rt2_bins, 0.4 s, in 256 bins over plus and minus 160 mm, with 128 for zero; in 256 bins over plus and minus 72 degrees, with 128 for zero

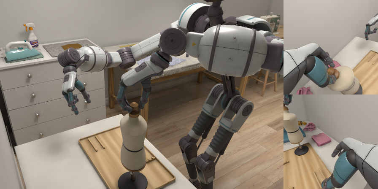R 788 -38 206, -35 35 -87, 70 71 0, 60, tips 21 3 153, 22 112 154, 9 55 93. L 675 330 389, 0 -2 -100, -99 15 -1, 25, tips 21 -34 154, 34 -80 155, 9 -79 155. Camera 977 1015 833, -38 -79 -48, -91 42 3

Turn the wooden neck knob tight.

0 128 128 128 128 128 128 126 128 128 128 128 128 128 128 128 128 128 128 127 128 128 113 241 129 113 124 127 136 126 128 134 125
